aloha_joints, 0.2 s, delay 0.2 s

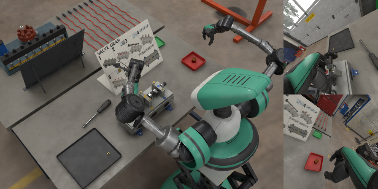R joints 115 87 -81 114 -103 86 -140, 472 -399 250, 0 0 -100, 97 -25 0, 23, tips 15 21 125, 15 73 125, 6 44 74, -10 40 66, -21 39 59. L joints 134 24 -127 89 116 -109 166, 481 196 166, 0 0 -100, 47 -88 0, 0, tips 17 -35 106, 19 -56 108, 7 -45 63, -10 -43 56, -22 -41 51. Torso joints 226. Base. Camera -263 698 1404, 47 -38 -80, -65 -76 -2
[2.344, 0.420, -2.225, 1.549, 2.020, -1.903, 2.897, 0.00, 0.017, -0.035, 0.106, 0.019, -0.056, 0.108, 0.007, -0.045, 0.063, -0.010, -0.043, 0.056, -0.022, -0.041, 0.051, 2.010, 1.515, -1.409, 1.991, -1.795, 1.493, -2.441, 0.24, 0.015, 0.021, 0.125, 0.015, 0.073, 0.125, 0.006, 0.044, 0.074, -0.010, 0.040, 0.066, -0.021, 0.039, 0.059, 0.226, 0.000, 0.000, 0.000]

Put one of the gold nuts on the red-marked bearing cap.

[2.349, 0.450, -2.220, 1.636, 1.915, -1.855, 2.778, 0.00, 0.018, -0.042, 0.103, 0.021, -0.048, 0.103, 0.007, -0.045, 0.063, -0.010, -0.043, 0.055, -0.021, -0.041, 0.051, 2.010, 1.514, -1.409, 1.991, -1.795, 1.494, -2.440, 0.24, 0.015, 0.021, 0.125, 0.015, 0.073, 0.125, 0.006, 0.044, 0.074, -0.010, 0.040, 0.065, -0.021, 0.039, 0.060, 0.226, 0.000, 0.000, 0.000]
